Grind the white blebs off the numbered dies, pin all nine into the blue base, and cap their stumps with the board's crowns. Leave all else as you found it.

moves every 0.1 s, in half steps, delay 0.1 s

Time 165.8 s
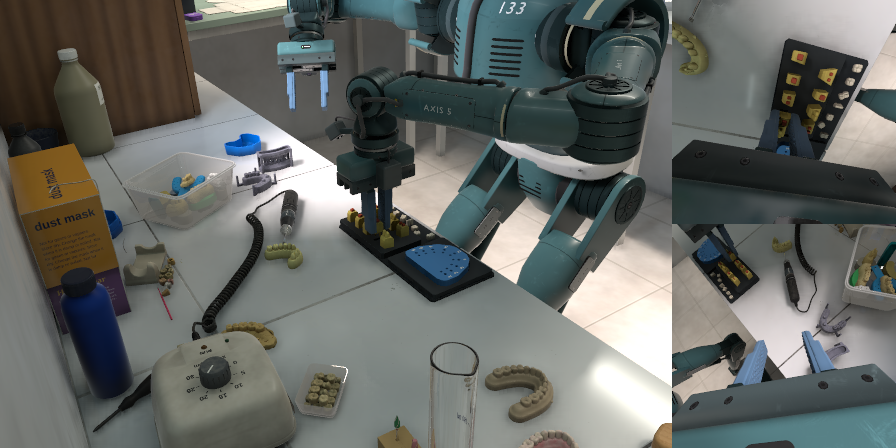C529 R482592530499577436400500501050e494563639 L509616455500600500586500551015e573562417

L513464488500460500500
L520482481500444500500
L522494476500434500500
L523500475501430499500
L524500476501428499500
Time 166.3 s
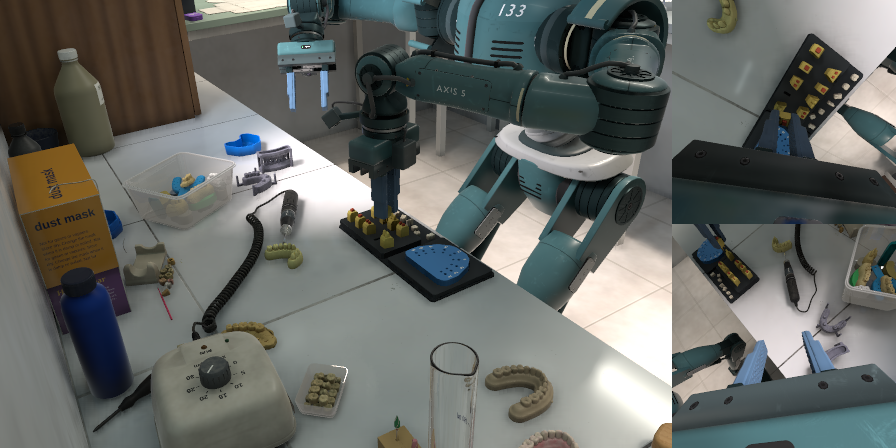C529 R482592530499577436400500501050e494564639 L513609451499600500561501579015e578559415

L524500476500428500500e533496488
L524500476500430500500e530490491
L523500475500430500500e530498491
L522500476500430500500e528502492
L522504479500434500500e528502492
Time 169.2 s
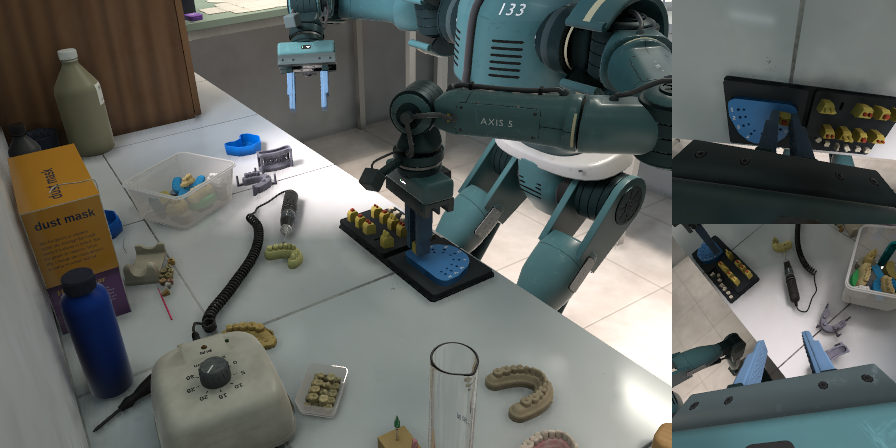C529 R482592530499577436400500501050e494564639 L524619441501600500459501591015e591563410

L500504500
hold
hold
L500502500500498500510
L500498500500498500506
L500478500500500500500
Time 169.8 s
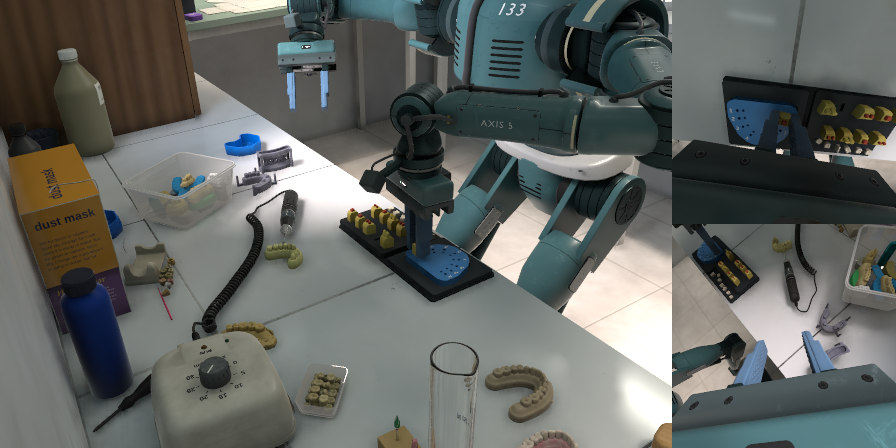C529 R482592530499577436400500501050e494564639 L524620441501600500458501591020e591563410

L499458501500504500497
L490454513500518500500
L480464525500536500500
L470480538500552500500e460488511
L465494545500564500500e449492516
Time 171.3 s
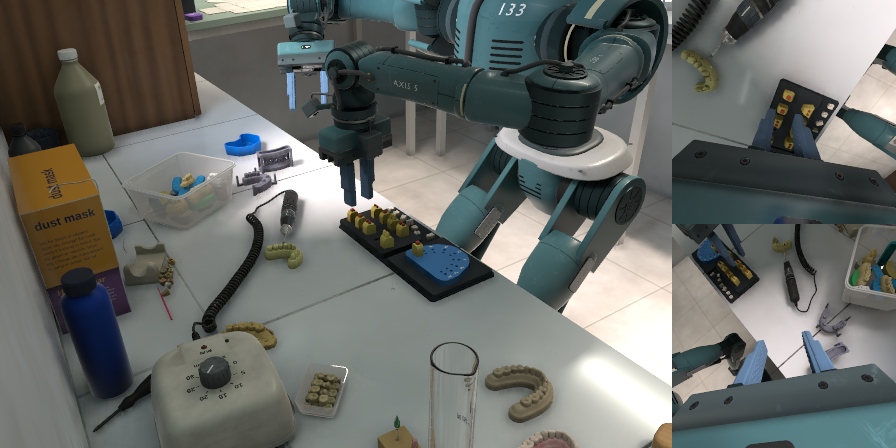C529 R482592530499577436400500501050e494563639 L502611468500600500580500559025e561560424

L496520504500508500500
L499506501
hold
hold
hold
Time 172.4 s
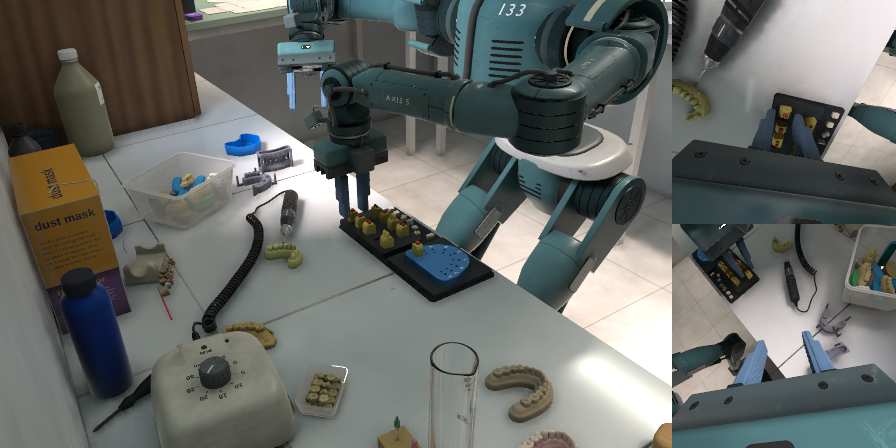C529 R482592530499577436400500501050e494564639 L500618470500600500586500551023e559563425

L500510500
hold
hold
L500500500500500500478
hold
hold
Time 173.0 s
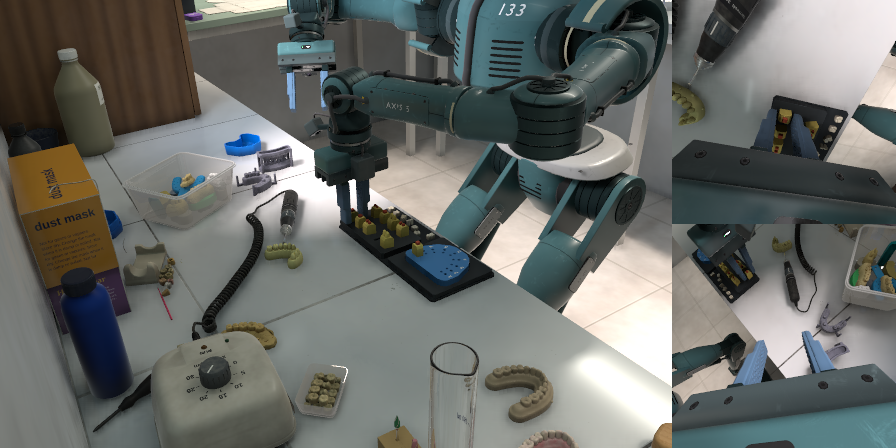C529 R482592530499577436400500501050e494564639 L500621470500600500586500551020e559565425

hold
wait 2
L500488500
L500476500
L500464500
L501458499500498500500
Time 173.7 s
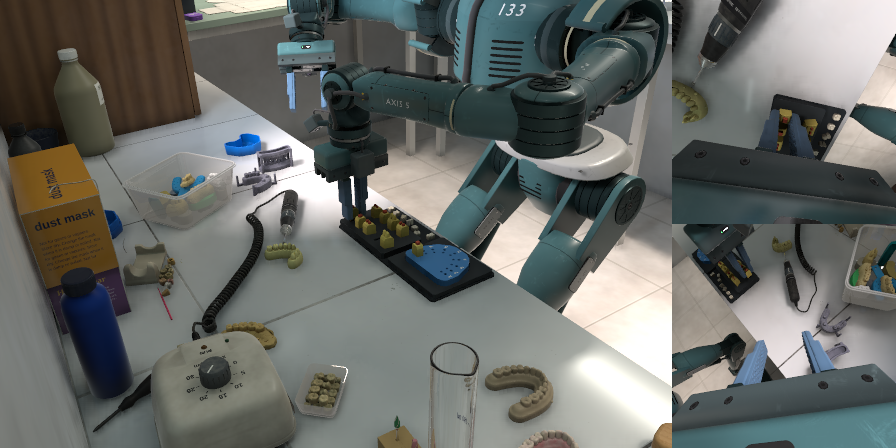C529 R482592530499577436400500501050e494564639 L500618470500600500586500551015e559564425

L510456487500486500500
L522464476500470500500
L535478464500450500500e542482471
L543492456500438500500
L545500451500432500500
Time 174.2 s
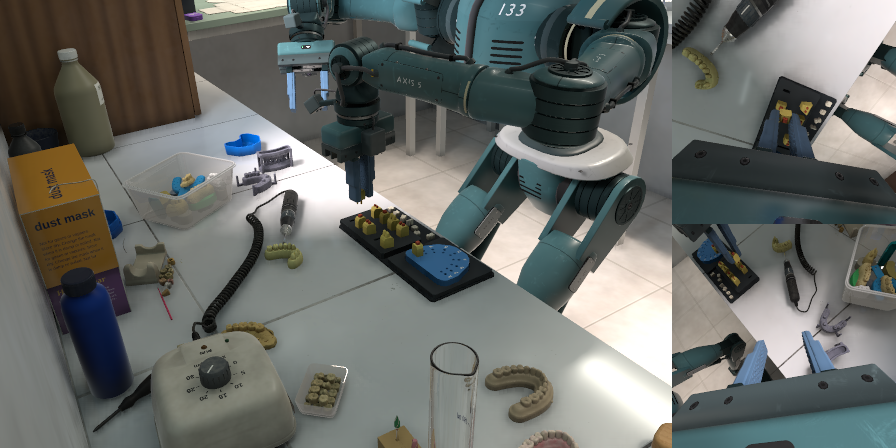C529 R482592530499577436400500501050e494564639 L505609466500600500573500568015e564559422

L546502450501432499500
L546500450501432499500
L548500451499432499500
L548500451499432499500
L546500450500434500500
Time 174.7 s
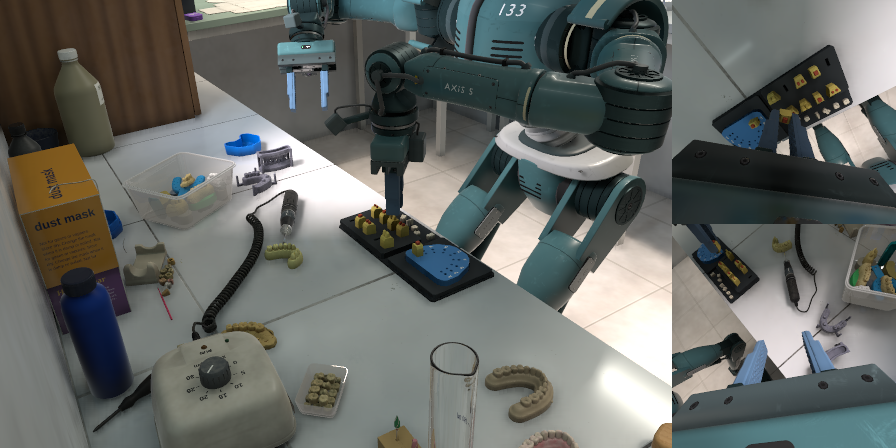C529 R482592530499577436400500501050e494564639 L517609453500600500519500598015e580559414

L542504454500438500500e560494484
L536508462500446500500e550500488
L522518476500466500500e533504494
L512528489500486500500e514510497
L503522497
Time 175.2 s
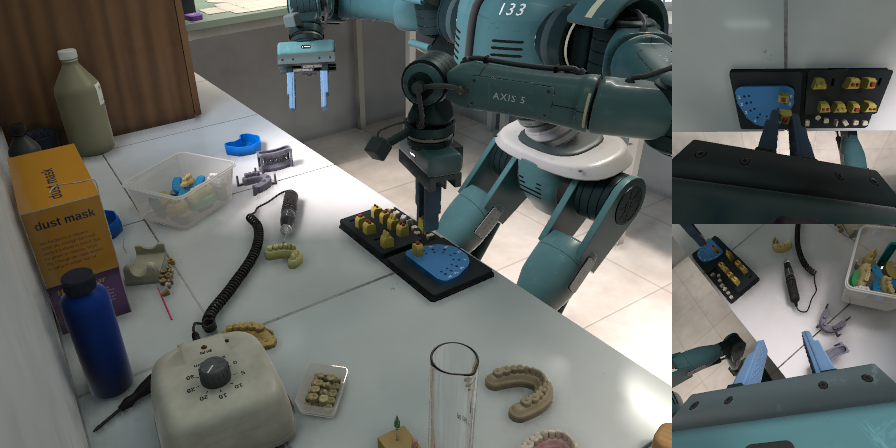C529 R482592530499577436400500501050e494564639 L527611443499600500470500595015e594560410

hold
hold
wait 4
L500502500
L499504499500498497500
L499508499
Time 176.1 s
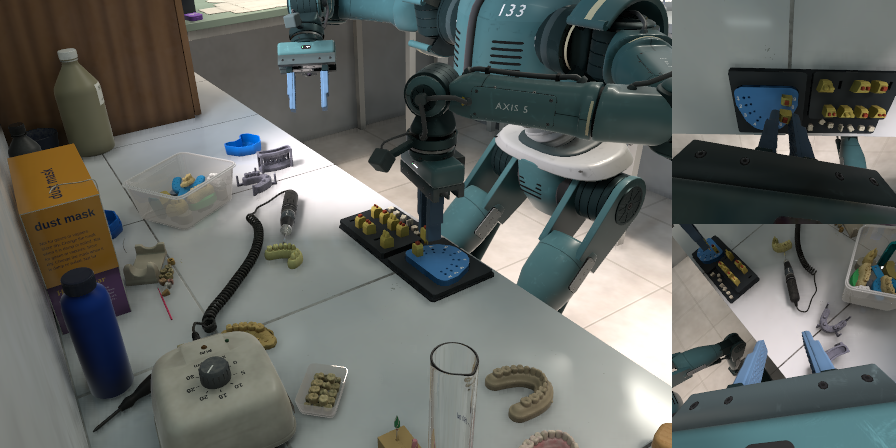C529 R482592530499577436400500501050e494564639 L528614442500600500468500595015e595561410

L499510501
L499510501
L497508500
L497508500
L500508500
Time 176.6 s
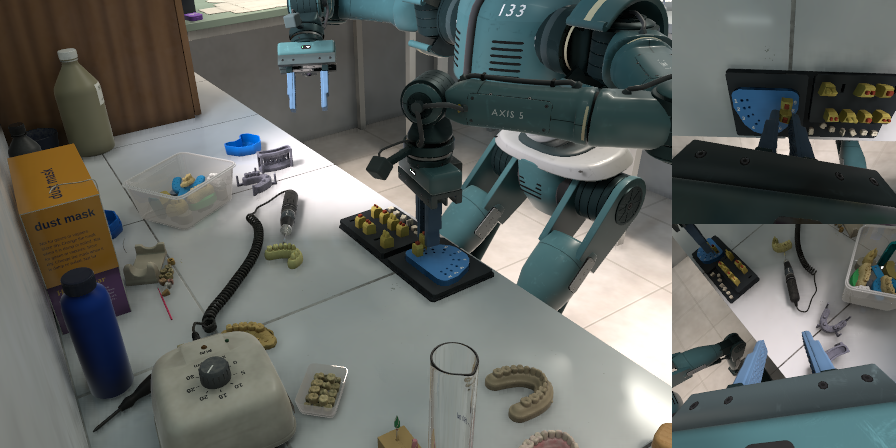C529 R482592530499577436400500501050e494564639 L527616442501600500468500595015e594562410

L500508500
L500508500
L500510500
L500510500
L500508500
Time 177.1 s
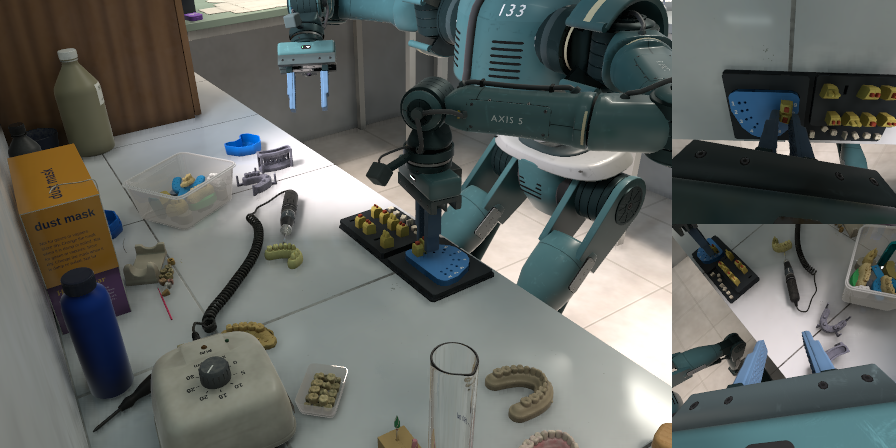C529 R482592530499577436400500501050e494564639 L527619442501600500468500595015e594563410

L500506500
L500506500
hold
hold
L500500500
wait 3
L500500500500500500510
L500500500500500500506
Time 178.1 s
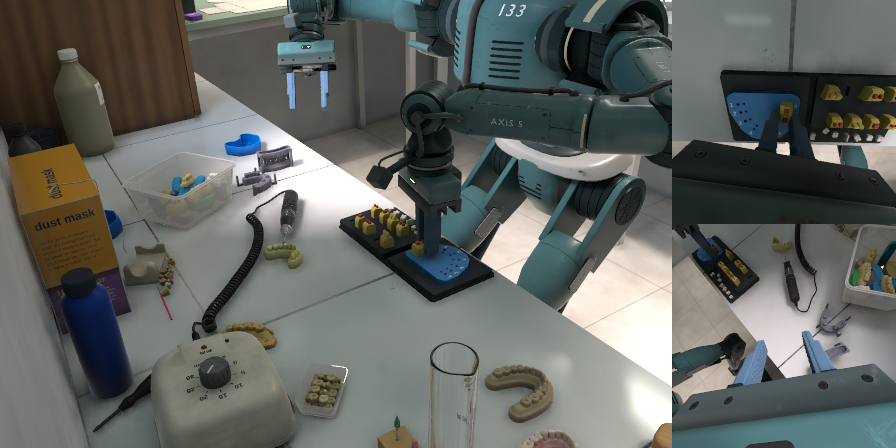C529 R482592530499577436400500501050e494564639 L527620442501600500468500595015e594563410

hold
hold
L500494500
L500474500
L497458503500506500500
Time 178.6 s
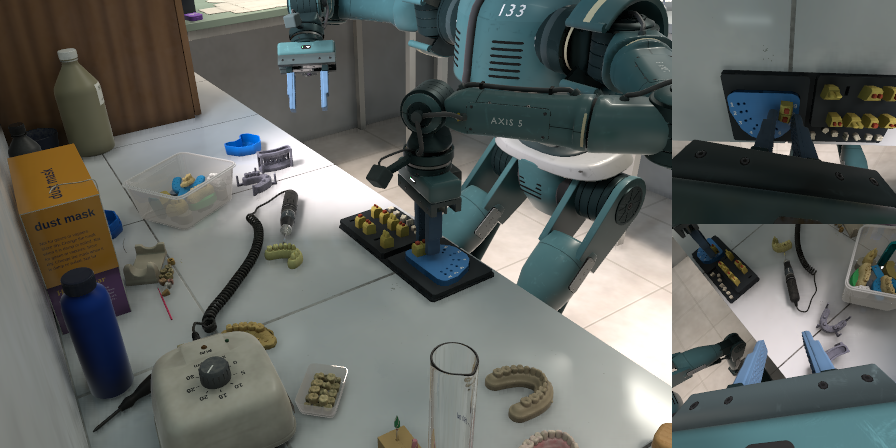C529 R482592530499577436400500501050e494564639 L527619442501600500468500595021e594563410

L490456510500520500500
L481466518500536500500
L473484524500552500500
L467496529500562500503
L465500530501566501500
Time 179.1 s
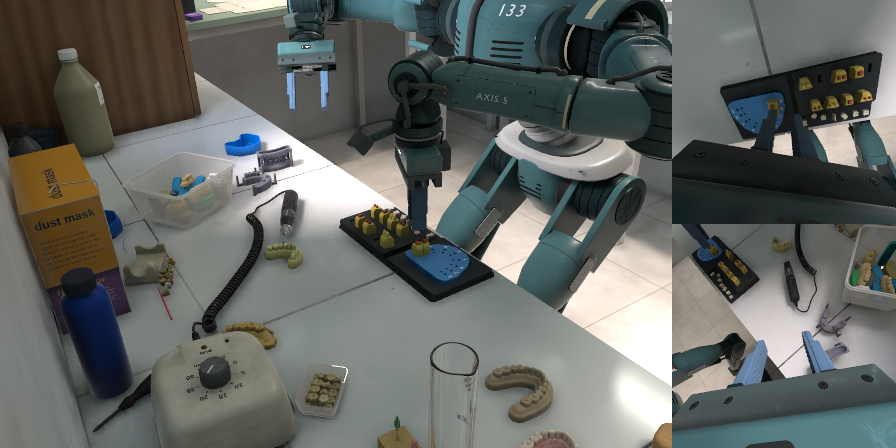C529 R482592530499577436400500501050e494564639 L523610446501600500497500600021e589560411

L465500530501566501500e460496513
L465502530500566500500e459492515
L465500530500566500500
L465500530500566500500
L467502529500566500500
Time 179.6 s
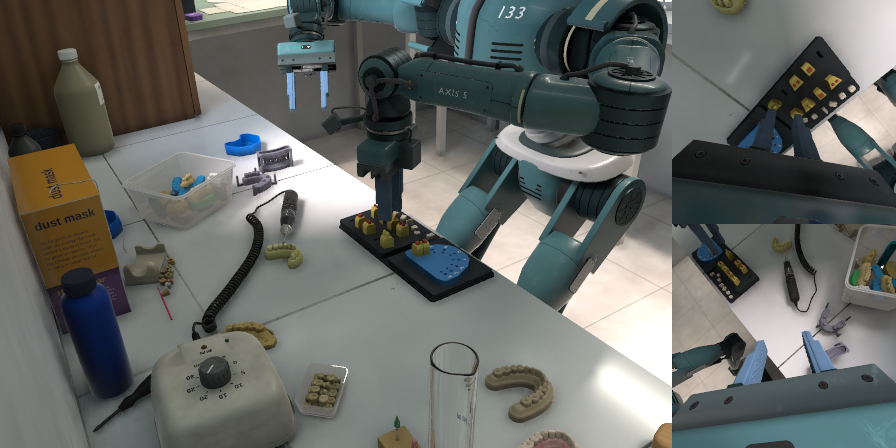C529 R482592530499577436400500501050e494565639 L513610454501600500555500583024e577559415

L468504528501562501503
L473508524500550503500
R500500500 L484518515499532501500
L493522507500516500500
L497514503
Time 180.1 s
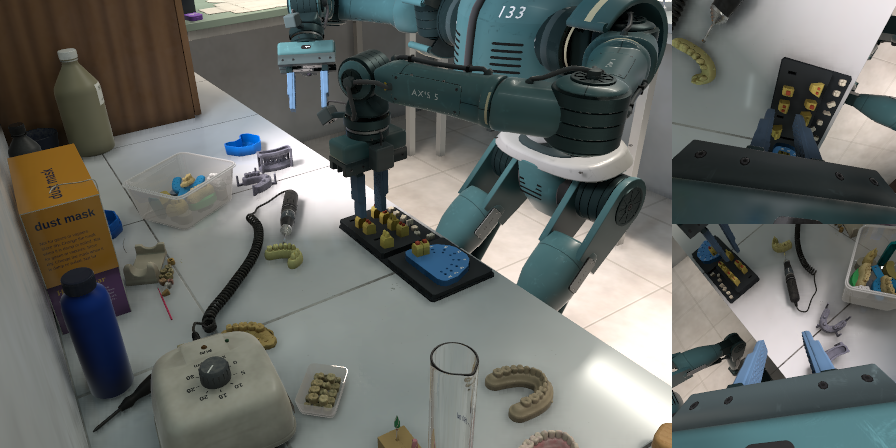C529 R482592530499577436400500501050e494564639 L507613460500600500586500552027e569561419

hold
L500500500
hold
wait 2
L500510500500500500497
L499518499
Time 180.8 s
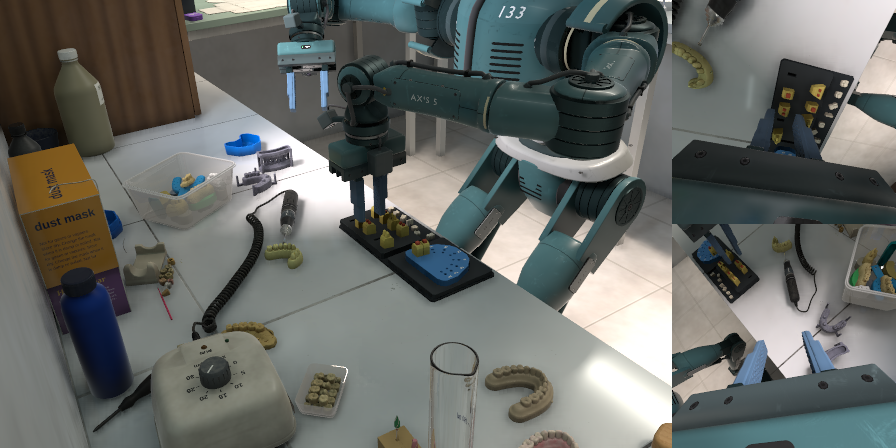C529 R482592530499577436400500501050e494564639 L506614460500600500586500551027e569562419

L499522499
L499520499
L500520500
L500518500
hold
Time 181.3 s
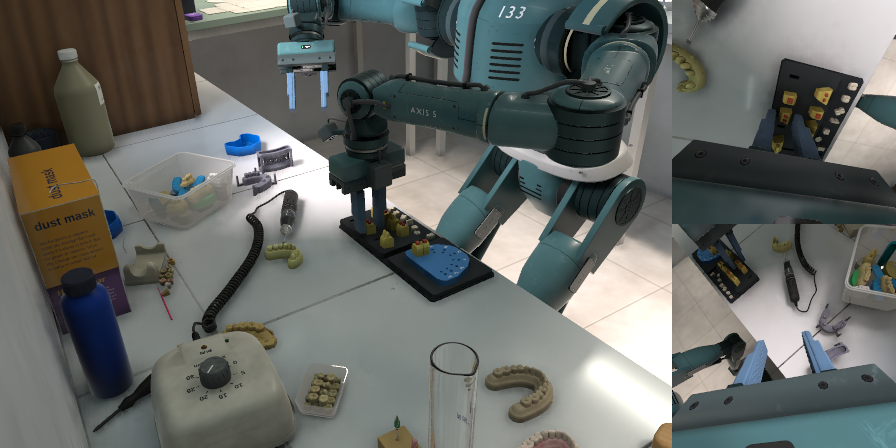C529 R482592530499577436400500501050e494564639 L506620460500600500586500551024e569565419

L500504500
hold
L500500500500500500476
hold
hold
hold
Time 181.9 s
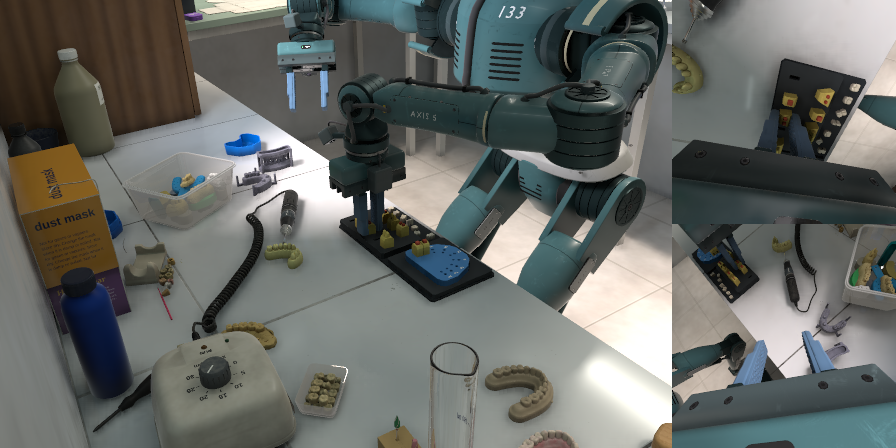C529 R482592530499577436400500501050e494564639 L506621460500600500586500551015e569565419

hold
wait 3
L500488500
L500476500e501482499
L500464500
L504456499500496500500
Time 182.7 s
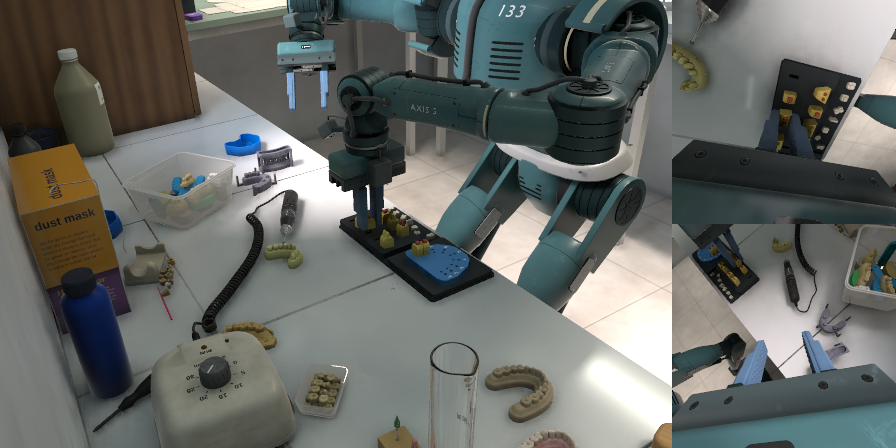C529 R482592530499577436400500501050e494564639 L506617460500600500586500551015e569564419

L513458490500482500500
L526464481500466500500
L539480471500448500500
L546494467500436500500
L549500464501432499500
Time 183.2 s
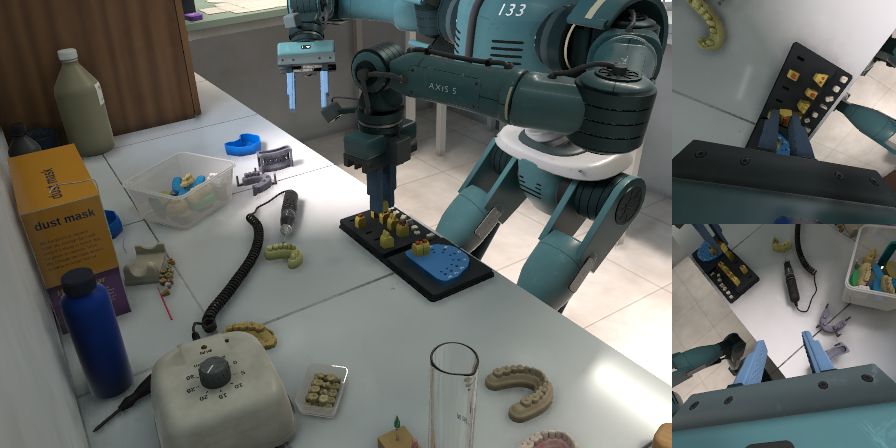C529 R482592530499577436400500501050e494564639 L513609455499600500568501574015e574560416

L550500463500430497500e557496478
L550500463500430497500e561490480
L549500464500432500500e561496483
L546502467500436500500
L540506470500444500500
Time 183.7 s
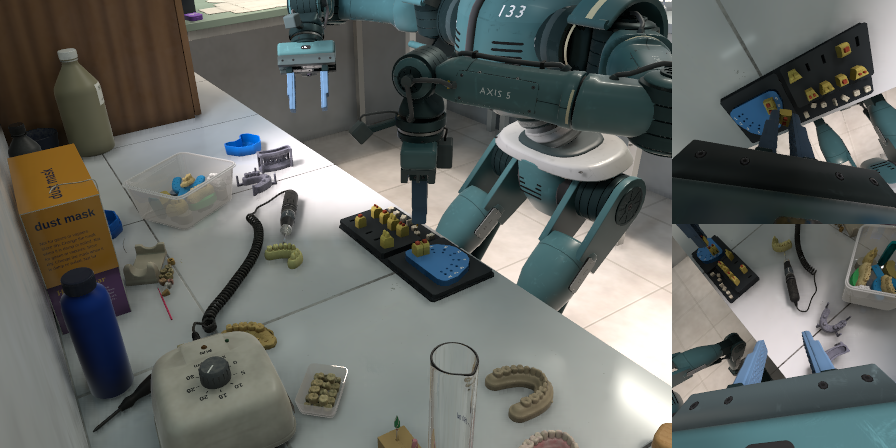C529 R482592530499577436400500501050e494564639 L526609446500600500511500599015e590559411

L526520481500464500500
L511528492499484499500
L503522497
L500508500
hold
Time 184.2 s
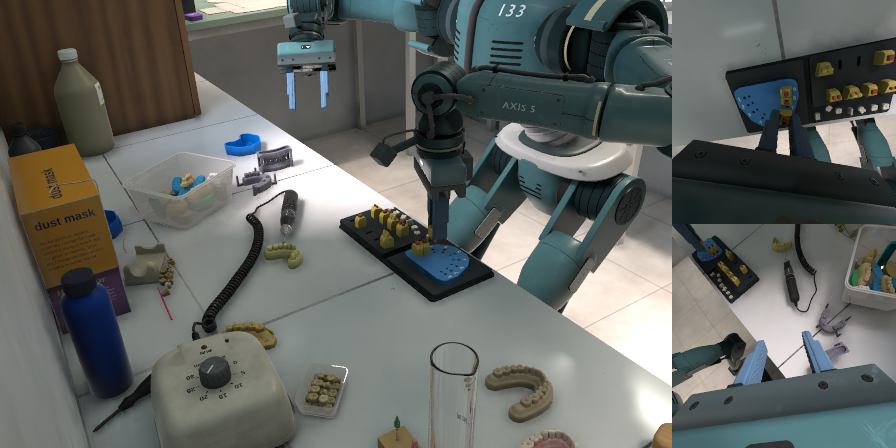C529 R482592530499577436400500501050e494564639 L531614443500600500488501599015e597561409

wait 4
L500502500
L500506500501500501500
L500510500
L500510500
L500508500
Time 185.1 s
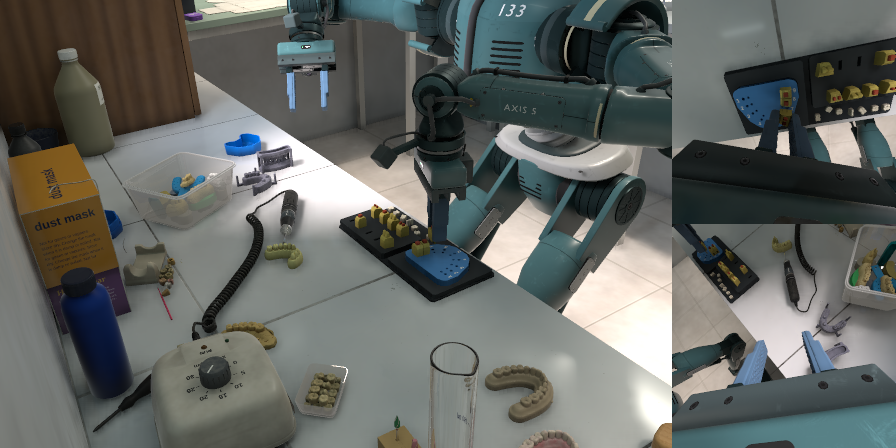C529 R482592530499577436400500501050e494564639 L531615443500600500488500599015e598562409

L497508500
L497508500
L500510500
L500510500
L500510500
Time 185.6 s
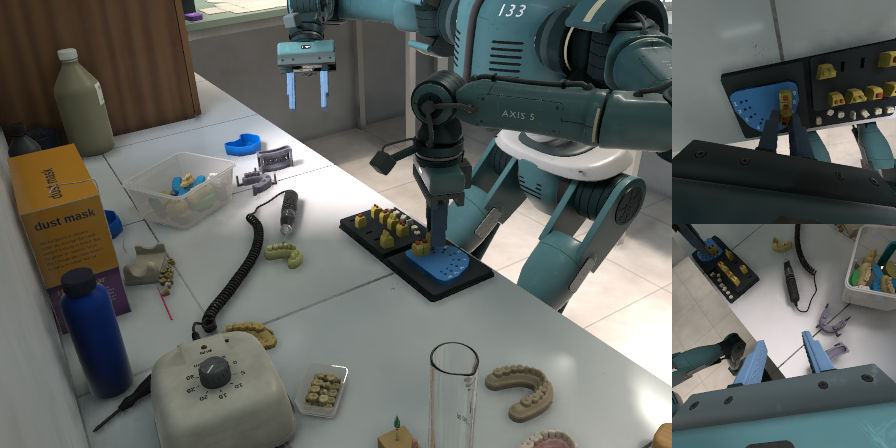C529 R482592530499577436400500501050e494564639 L530617443500600500488500599015e597563409

L500508500
L500508500
L500508500
L500508500
hold
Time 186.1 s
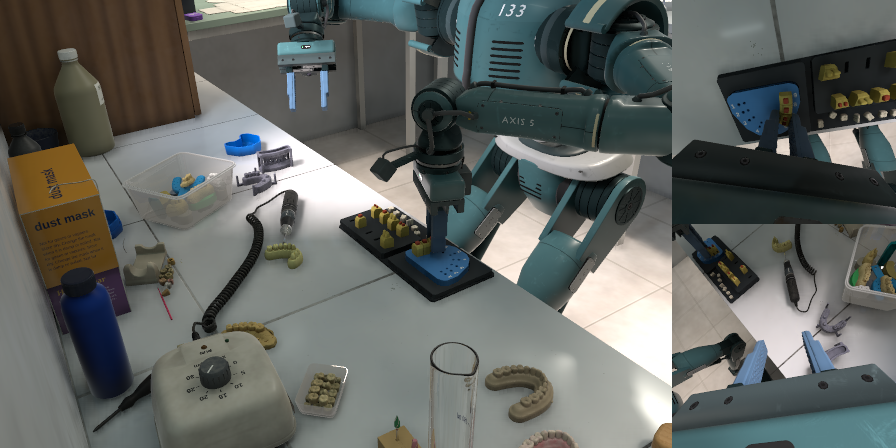C529 R482592530499577436400500501050e494564639 L530619443500600500488500599015e597564409

L500502500
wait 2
L500502500500500500510
L500502500500500500506
L500500500
hold
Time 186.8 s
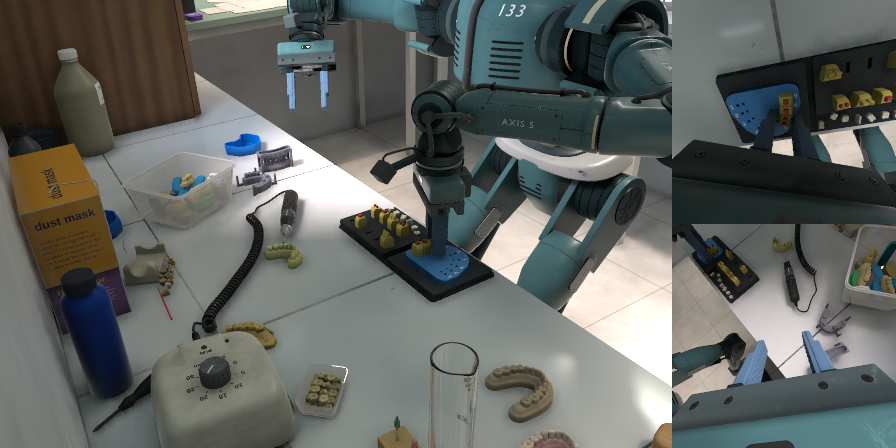C529 R482592530499577436400500501050e494564639 L530620443500600500488500599021e597564409

L500488500
L500468500
L496456504500508500500
L488458514500524500500
L483470525500542500503e470480507
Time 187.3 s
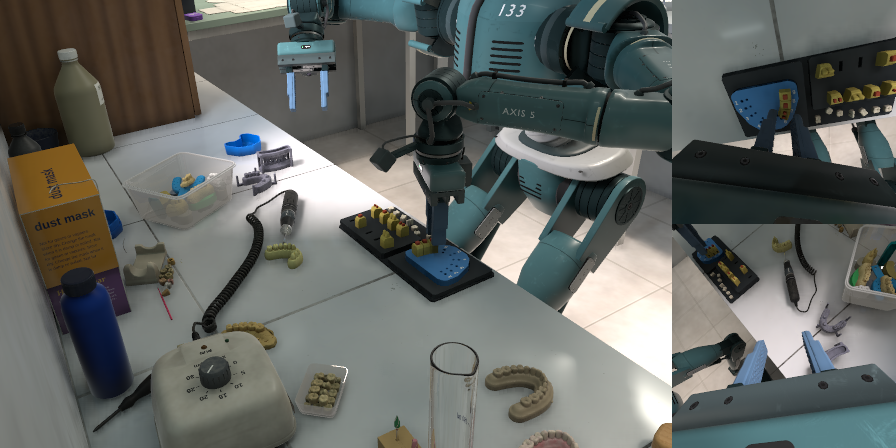C529 R482592530499577436400500501050e494564639 L530614443500600500490500600021e597562409

L478486535500556500500
L474498539500566500500
L472502540500568500500
L472500540500568500500
L474500539500568500500
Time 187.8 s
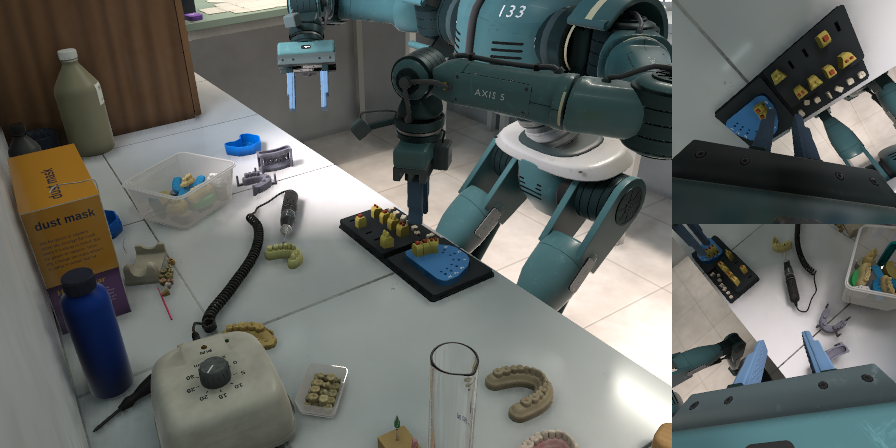C529 R482592530499577436400500501050e494564639 L524611452500600500540500592024e587560412

L474502539500564500500
L477502536500560500503
L481510529500548500500
L488522517500530500500e481504507
L494522508500514500500
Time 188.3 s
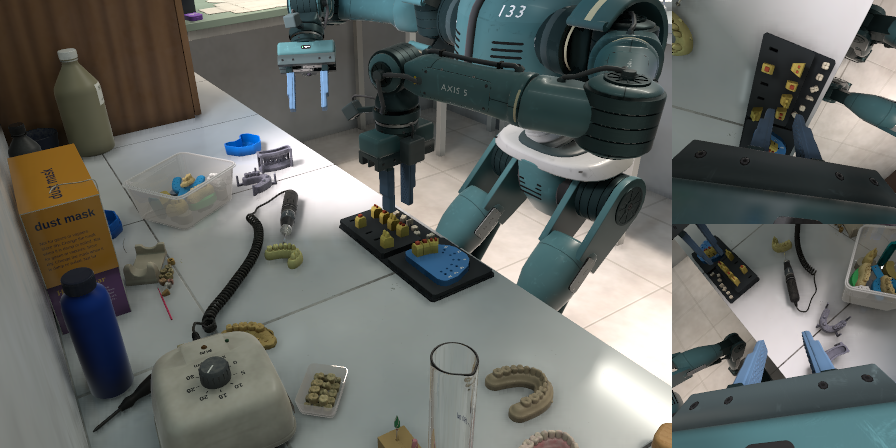C529 R482592530499577436400500501050e494564639 L517611461500600500583500556027e576561415

hold
L500504500
hold
hold
hold
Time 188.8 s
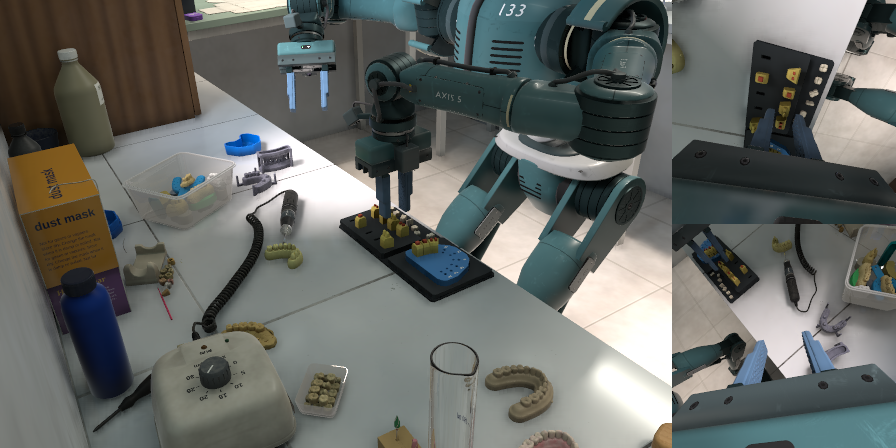C529 R482592530499577436400500501050e494564639 L517614462500600500586500551027e575562416

L500508500501500501497
L501518499
L501522499500500500500
L500522500
L500520500
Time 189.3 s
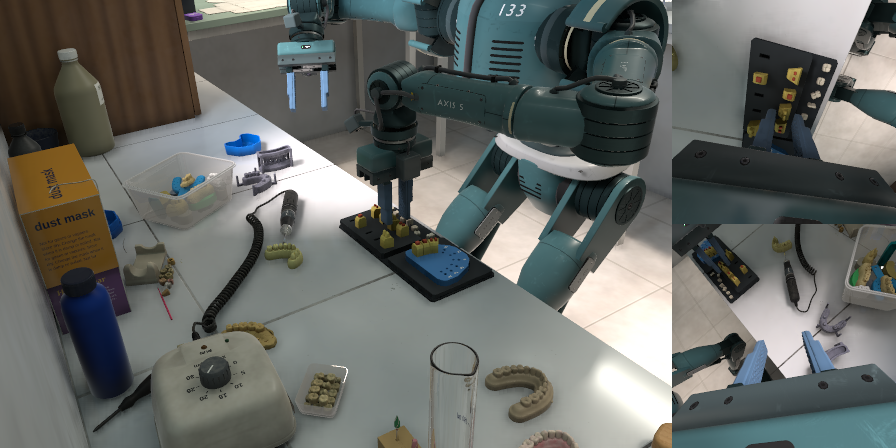C529 R482592530499577436400500501050e494564639 L517618462500600500586500551024e575563416

L500516500
L500510500
hold
hold
L500500500500500500476
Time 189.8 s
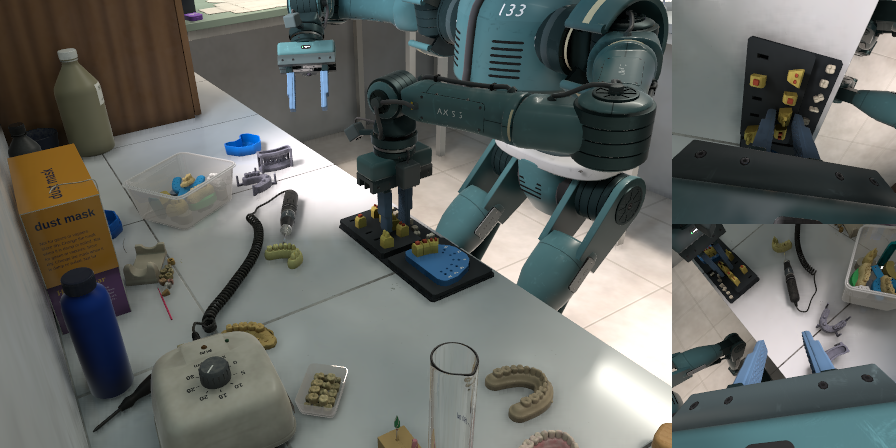C529 R482592530499577436400500501050e494564639 L517621462500600500586500551024e575565416

hold
hold
hold
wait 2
L500488500
L500474500
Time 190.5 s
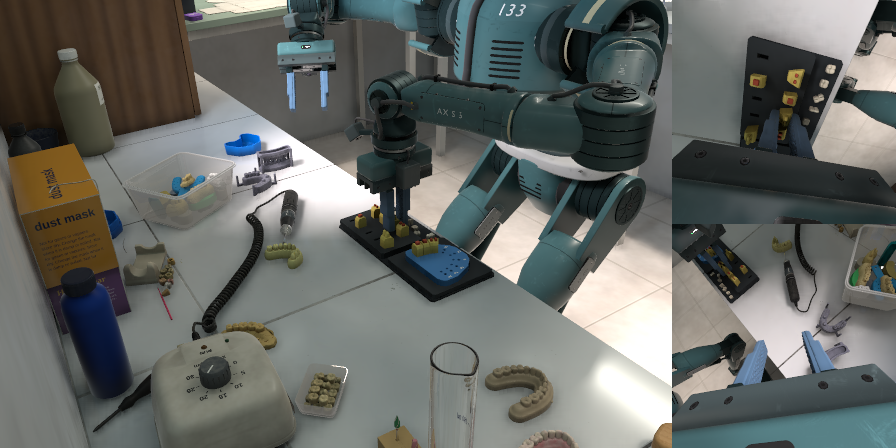C529 R482592530499577436400500501050e494564639 L517621462500600500586500551015e575565416

L500460500
L503454497500496500500
L517458481500482500500
L533466460500466500500
L551480437500448500500e577486473
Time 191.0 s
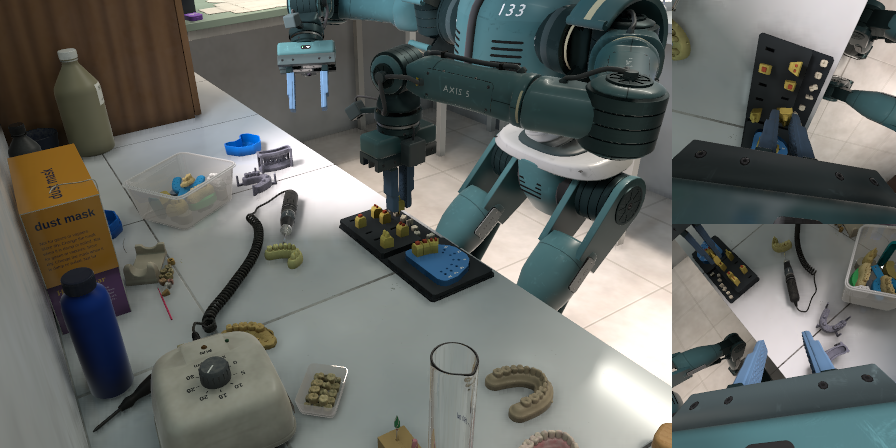C529 R482592530499577436400500501050e494564639 L519610459500600500581500558015e577561415

L561494428501436499500
L561502428501436499500
L554508437499444499500
L532520461499464499500
L513530485499484499500
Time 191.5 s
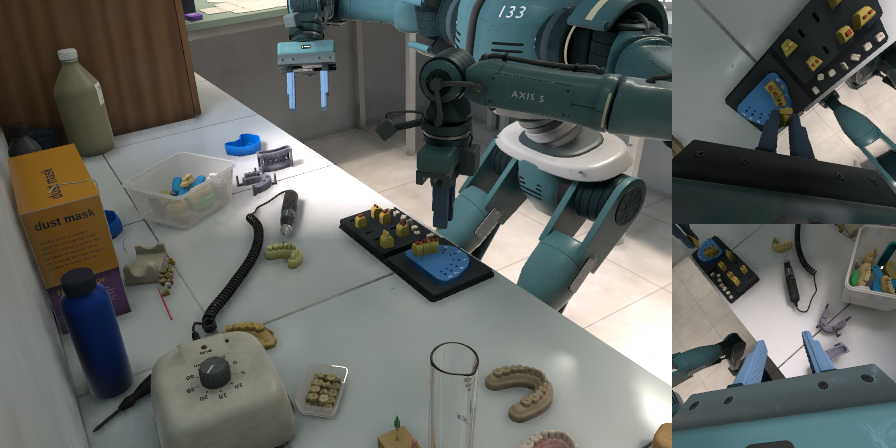C529 R482592530499577436400500501050e494564639 L534610442500600500541500591015e599560409

L501522496
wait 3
L500500500
hold
hold
L500502500
L501506499
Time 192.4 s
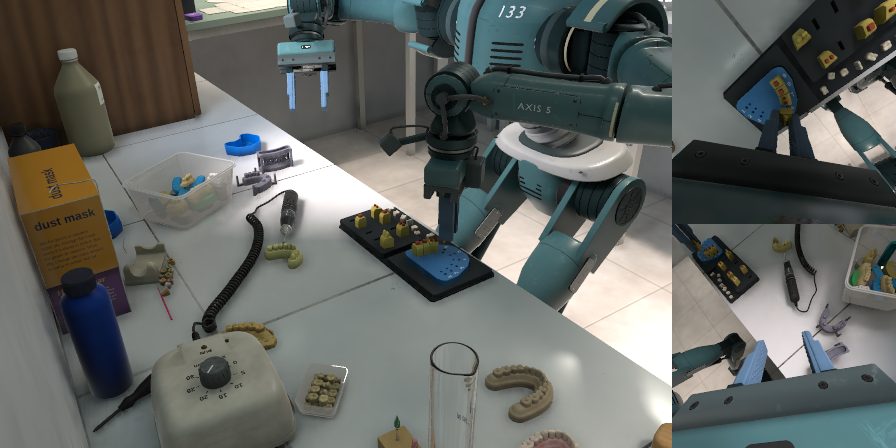C529 R482592530499577436400500501050e494564639 L535614441500600500538500593015e602562409

L501508499
L500508500
L499508501
L499510501
L499510501
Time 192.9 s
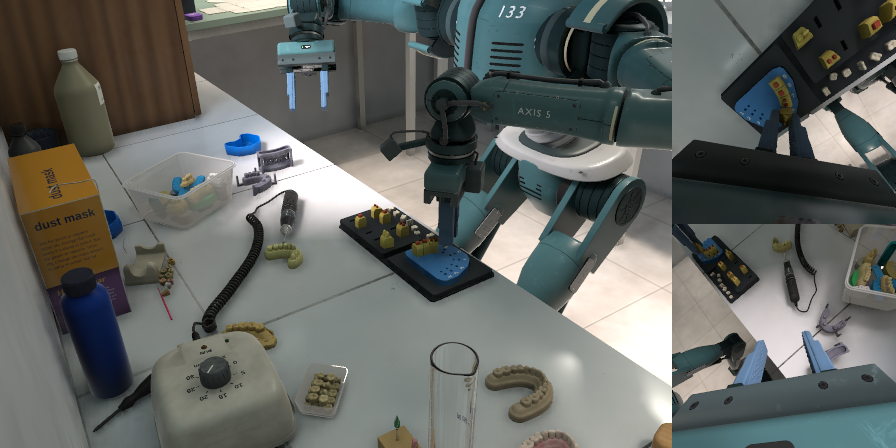C529 R482592530499577436400500501050e494564639 L534616441500600500538500593015e602562409

L500508500
L500508500
L500510500
L500510500
L500508500
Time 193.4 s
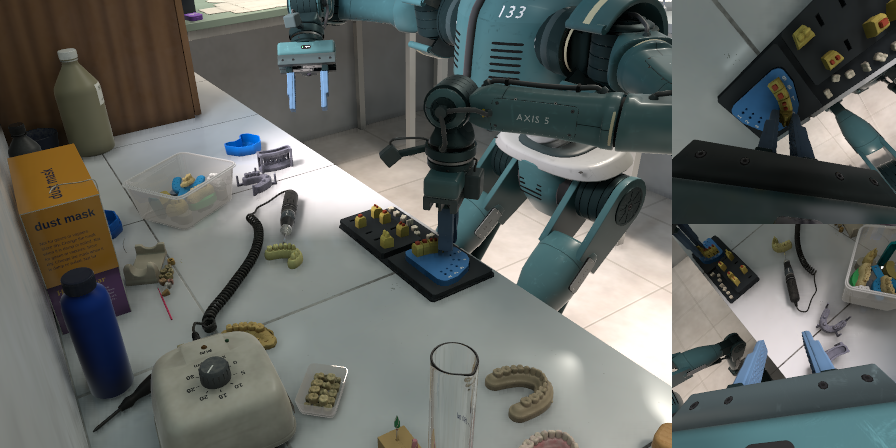C529 R482592530499577436400500501050e494564639 L534618441500600500538500593015e601563409

L500508500
L500508500
hold
hold
L500502500500500500510
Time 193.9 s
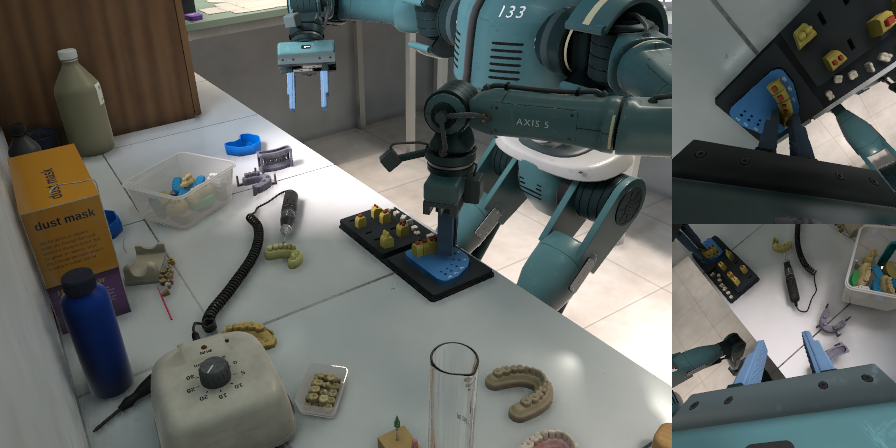C529 R482592530499577436400500501050e494564639 L534620441500600500538500593015e602564409

L500502500500500500506
L500496500
L500478500
L497460503500502500500
L487456518500510500500e476480501
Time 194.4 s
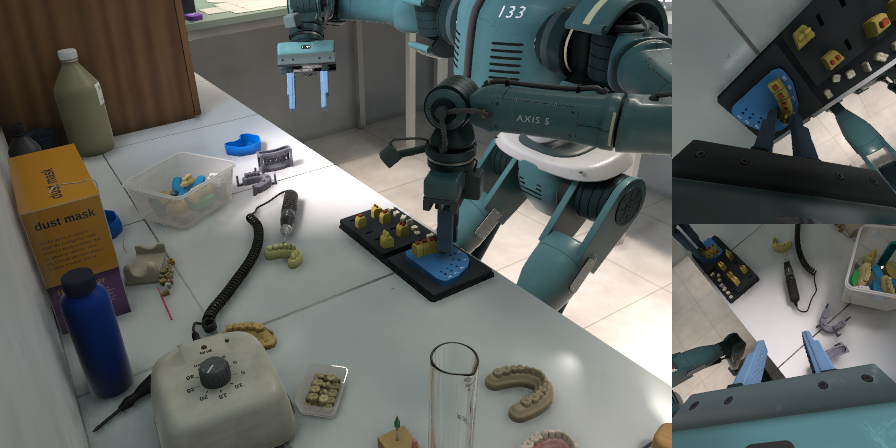C529 R482592530499577436400500501050e494564639 L534617441500600500538500592021e602563409

L474462536500520500500e456480506
L456478559500534500500e430486511
L443494577500546500504e406496521
L436500584500550500500e396500531
L436500584500550500500e402498536
